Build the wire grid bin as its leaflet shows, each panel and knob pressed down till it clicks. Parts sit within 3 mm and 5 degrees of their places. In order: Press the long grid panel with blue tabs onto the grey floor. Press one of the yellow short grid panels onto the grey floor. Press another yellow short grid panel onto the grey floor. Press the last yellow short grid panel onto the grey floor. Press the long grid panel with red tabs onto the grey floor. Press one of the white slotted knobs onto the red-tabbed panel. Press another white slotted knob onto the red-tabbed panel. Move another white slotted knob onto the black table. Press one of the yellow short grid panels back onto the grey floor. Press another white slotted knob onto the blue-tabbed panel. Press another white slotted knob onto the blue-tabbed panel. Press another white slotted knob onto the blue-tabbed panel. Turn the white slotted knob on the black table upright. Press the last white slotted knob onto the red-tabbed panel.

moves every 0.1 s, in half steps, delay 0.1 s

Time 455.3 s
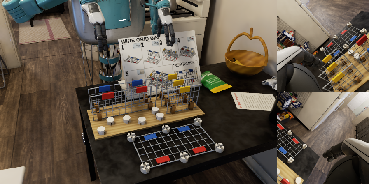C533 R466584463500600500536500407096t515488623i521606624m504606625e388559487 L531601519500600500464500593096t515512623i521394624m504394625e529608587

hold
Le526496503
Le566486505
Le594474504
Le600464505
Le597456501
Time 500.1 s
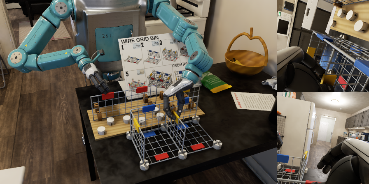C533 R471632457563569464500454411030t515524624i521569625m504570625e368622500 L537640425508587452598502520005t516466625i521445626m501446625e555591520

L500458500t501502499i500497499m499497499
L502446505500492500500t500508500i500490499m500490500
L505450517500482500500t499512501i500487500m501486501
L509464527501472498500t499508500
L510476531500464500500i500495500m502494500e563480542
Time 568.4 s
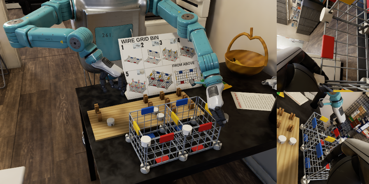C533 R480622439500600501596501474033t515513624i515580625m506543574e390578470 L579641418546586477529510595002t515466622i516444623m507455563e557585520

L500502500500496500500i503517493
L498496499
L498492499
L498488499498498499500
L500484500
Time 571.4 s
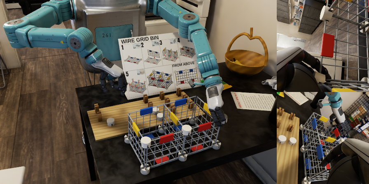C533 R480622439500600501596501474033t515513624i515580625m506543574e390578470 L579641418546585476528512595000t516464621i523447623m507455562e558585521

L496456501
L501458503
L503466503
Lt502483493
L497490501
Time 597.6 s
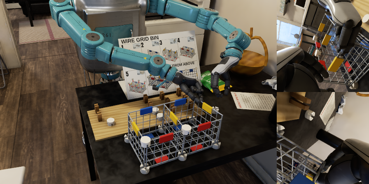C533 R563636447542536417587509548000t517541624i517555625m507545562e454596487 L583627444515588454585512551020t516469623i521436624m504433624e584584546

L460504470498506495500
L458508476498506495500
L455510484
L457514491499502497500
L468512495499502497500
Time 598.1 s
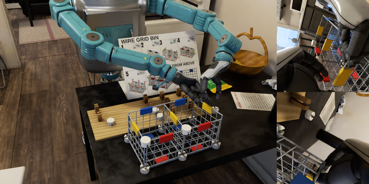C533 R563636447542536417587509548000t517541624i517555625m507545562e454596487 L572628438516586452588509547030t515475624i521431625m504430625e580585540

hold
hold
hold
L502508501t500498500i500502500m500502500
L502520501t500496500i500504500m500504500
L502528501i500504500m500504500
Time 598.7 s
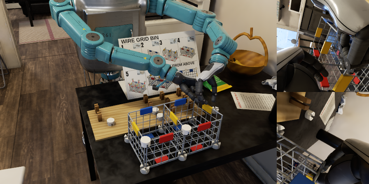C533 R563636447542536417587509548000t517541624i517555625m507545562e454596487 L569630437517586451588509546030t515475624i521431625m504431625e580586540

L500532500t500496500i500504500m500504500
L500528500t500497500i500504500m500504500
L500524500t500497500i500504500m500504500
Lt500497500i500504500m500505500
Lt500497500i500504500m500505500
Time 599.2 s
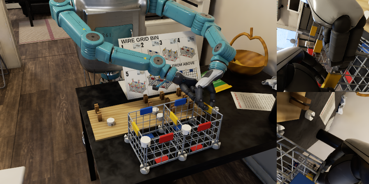C533 R563636447542536417587509548000t517541624i517555625m507545562e454596487 L569637437517586451588509546018t515470624i521437625m504437625e578590539

L500500500t500497500i500505500m500505500
Rt501514495i502485494 Lt500497500i500505500m500505500
Lt500496500i500505500m500505500
Li500505500m500505500
Lt500496500i500501500m500499500
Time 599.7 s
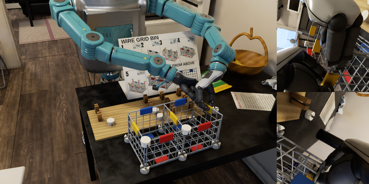C533 R563636447542536417587509548000t517541624i517555625m507545562e454596487 L569638437517586451588509546007t516465624i521444626m504444625e578590539

Lt501486495i499510496m500505497
Lt503470486i498520490m501510494
Lt506460476i498528484m501516491
Lt505462478m501515492
Lt506463478
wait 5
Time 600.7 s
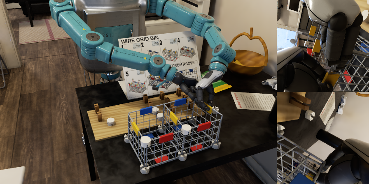C533 R563636448542536417587509548000t517541624i517555625m507545562e454596487 L569638437517586451588509546001t516462623i521446625m505445625e578590539

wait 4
Rt501507497i501492497
Rt500501500i500499500
Rt500499500i500501500
Rt500499500i500502500
Rt500498500i500502500
Rt500497500i500503500
Rt500490500i499508500m500499504
Rt499485500i498514500
Rt499482500i498518500m500498508
Rt499482500i499517500m500499507
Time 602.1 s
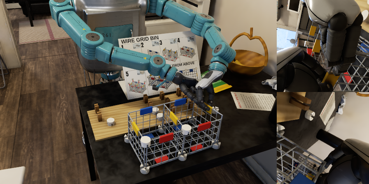C533 R563636447542536417587509548008t516531625i516565625m507544565e454596487 L569638437517586451588509546001t516462623i521446625m505445625e578590539

Ri500510500m499500506
Ri500504500m499501504
hold
hold
hold
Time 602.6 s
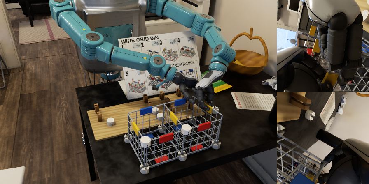C533 R563636448542536417587509548034t515513625i515581625m506543574e454596487 L569638437517586451588509546001t516462623i521446625m505445625e578590539

hold
R498496506
R493490512
R489486517
R488486521
R485486529
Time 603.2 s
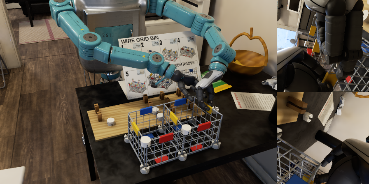C533 R562634450542536417587510548034t515513625i515581625m506544574e452596485 L569638437517586451588509546001t516462623i521446625m505445625e578590539

R481486540
R476486549 L499496502
R473484552 L499488502e506484500
R470484542503502503500 L500482500e504482499
R462484522510508508500 L501480498e503488499
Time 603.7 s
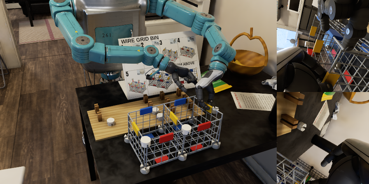C533 R556631462542537417587509548034t515513625i515581625m506544574e445598481 L569636437517586451588509546001t516462623i521446625m505445625e579589539

R452486504519516513500 L501484498502502501500
R443486494526520516500 L501488498504504501500
R436484488530522517500e473460475 L501490496504504499500
R434484482531524515500e468462478 L503494497504504499500
R433486480532524512500e463472480 L503498497506502502500
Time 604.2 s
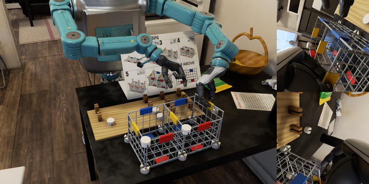C533 R541627462524557421592512537034t515513625i515581625m506544574e439591476 L569633437515587453590508544001t516462623i521446625m505445625e578586538

R432488477533524510500e460478481 L503498497506502502500
R432488475533524510500 L501498496504504499500
R431488473533522508500 L501498496504504499500
R431488473533522503500 L501498496504504499500
R430488470533524502500 L503500497504502499500
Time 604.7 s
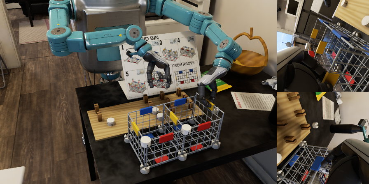C533 R522625456504579438597511521034t515513625i515581625m506544574e428586471 L570633436513589457591507542001t516462623i521446625m505445625e574585534

R431490468533524502500 L503500497504504501500
R431492468532524499500 L503500497506504502500
R429492468532524499500 L501500496506504500500
R429492468533526497500 L501500496
R429494468532526495500 L503500499503502499500
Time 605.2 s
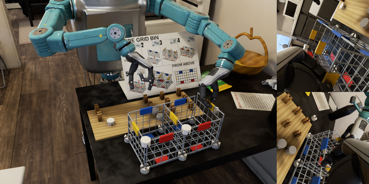C533 R503623449494593464600507502034t515513625i515581625m506544574e413585468 L571633435511591460592505539001t516462623i521446625m505445625e569584528

R429494468531524492500e437500503
R429494466529524491500e437498505 L500498500502500501500
R431494467529524489500
R438496471525522490500
R451496476520518492500
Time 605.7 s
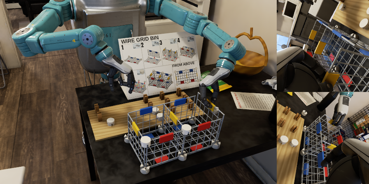C533 R485622441497600492598501481034t515513625i515581625m506544574e397586469 L571633435511592461592505538001t516462623i521446625m505445625e567583526

R469498487512512496500 L500500500
R487500495
hold
R500500500
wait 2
L499502504499502502500
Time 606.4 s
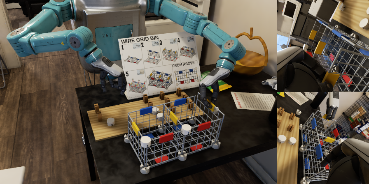C533 R480621439500600499597500474034t515513625i515581625m506544574e391587470 L571633435511592461592505538001t516462623i521446625m505445625e567583526

L497506508499504502500
L499508508499506502500
L498508506499504502500
L497510501
L500510500
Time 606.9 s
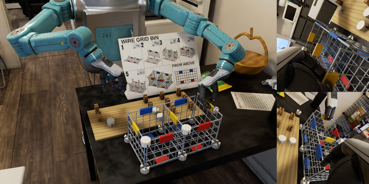C533 R480621439499600499597500474034t515513625i515581625m506544574e391587470 L570635437508592461593507535001t516462623i521446625m505445625e567585527

L504510495502500501500
L505508493e440488459
L502506494498500499500e469496480
L501506498495500496500e527510520
L502508507495498496500
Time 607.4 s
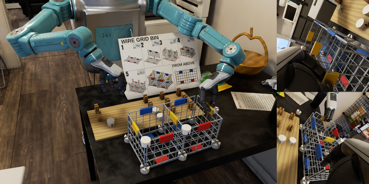C533 R480621439500600499597500474034t515513625i515581625m506544574e391587470 L571637435508591460593507535001t516462623i521446625m505445625e560584522

L493512514496500499500
hold
L496506505
L499510502
L501514503500500500500
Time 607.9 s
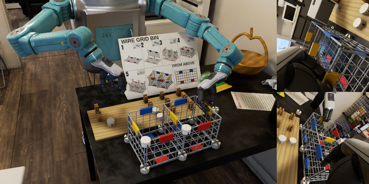C533 R480621439500600499597500474034t515513625i515581625m506544574e391587470 L570639437510590458593507535001t516462623i521446625m505445625e570587530

L502520501
L502524501
L499528502
L500530500
L502534501
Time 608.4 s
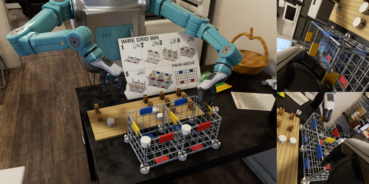C533 R480621440500600499597500474034t515513625i515581625m506544574e391587470 L570639437510590456593507535001t516462623i521446625m505446625e570588530

L502502501503500499500
hold
L501504498
hold
hold
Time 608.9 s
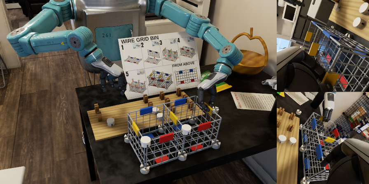C533 R480621439499600499597500474034t515513625i515581625m506544574e391587470 L570639437510590457593507535001t516462623i521446625m505446625e571588531

hold
L500504500t503480492i499514494m500507497
L500502500t500501500i500501500m500501500
L500500500i500499500m500499500
L500498500t500501500i500498500m500498500
L502486501t500501499i500498499m500498499
L500472500t500502500i500498500m500497500
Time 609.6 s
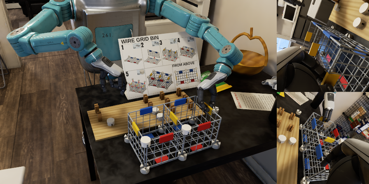C533 R480621439499600499597500474034t515513625i515581625m506544574e391587470 L570639437510590457593506535006t516465624i521444626m506444625e571588531

L500456500t500508500i499490500m500492500
L500452500t500513501i500485500m499486500
L500458500t499517501i500482500m499483500
L500472500t499514500i500486500m499485500
L500484500t500509500
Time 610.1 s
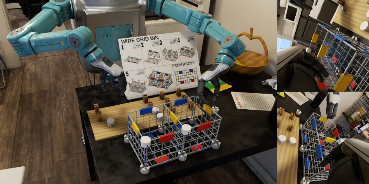C533 R480621439499600499597500474034t515513625i515581625m506544574e391587470 L570629437510590457593506536032t516477624i521429625m505430625e573584532

Lt500504500
hold
Li500499500
hold
Lt500501500i500498500
Lt500506501i499492501m500510497
Lt500515501i497483501m500528479
Lt500522500i495481500m501534460
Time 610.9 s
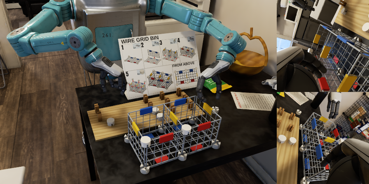C533 R480621439499600499597500474034t515513625i515581625m506544574e391587470 L570627437510590457593506535052t515487624i521418626m504423624e573583532

Lt500520498i495482497m502522460
Lm501509474
Lm501501488
Lm500501494
Lm500500496
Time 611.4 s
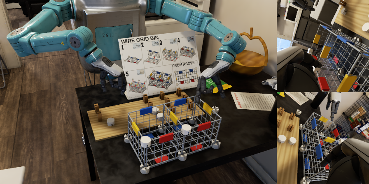C533 R480621439499600499597500474034t515513625i515581625m506544574e391587470 L570627437510590457593506535070t515512623i515397625m506457579e573583532

R489502496 L487498502502496501500t500495501i500507501
R472506490 L461492503506490502500t500490501i500512501
R447506481 L431490507509484503500t500487501i500511500e521486518
R425498471 L403492509511476504500t500487500i500506499e518478515
R412492466 L390498511513472505500t500488500i500507499e509474505
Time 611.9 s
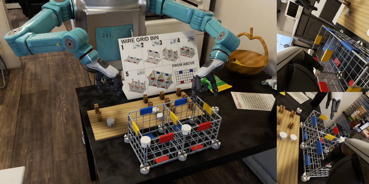C533 R474622437499600499597500474034t515513625i515581625m506544574e387587472 L563626438512592461591506542055t515502624i515409626m506456575e576582534

R408490467 L383502511514472507500t500488500i500510500e495474492
R419496471 L385508512514470509500t500490500i500511500m500500499e484472479
R441502476 L385510512514470509500t500499500i500501500
R466506488 L385512512514470509500t500501500i500502500
R485504495 L386514510513470511500t501485498i501516497m500500498
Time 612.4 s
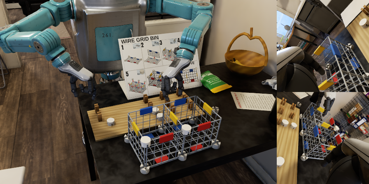C533 R454621429500600499597500474034t515513625i515581625m506544574e375586476 L533627441515596476577504564034t515487624i515420626m506456574e574574532

L386518510513470511500t500499500i500501500m500500501
L388522510513472511500t500501500m500500501e444492461
L390528511511472510500e440498461
L392532512510472512500e437510462
L393542512509472512500e434522465
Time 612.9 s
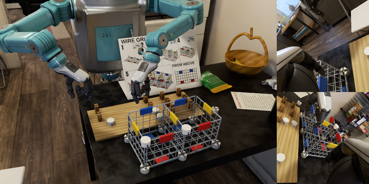C533 R452622429499600499597500474034t515513625i515581625m506544574e374586477 L504632444510599490557502582033t515486624i515421626m506456574e560572521

L399550510509472512500e430530470
L407560509507476511500e430540475
L420574509505480510500e433550480
L442578507504484508500e448558492
L467566503e468560501
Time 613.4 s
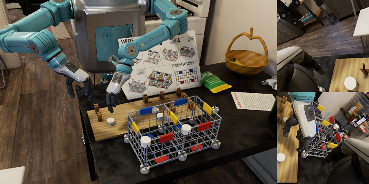C533 R452622429499600499597500474034t515513625i515581625m506544574e374586477 L478647447502600499537500593034t515487624i515420626m506456574e542580514

L487546502501496503500e485548505
L496522501
hold
hold
hold
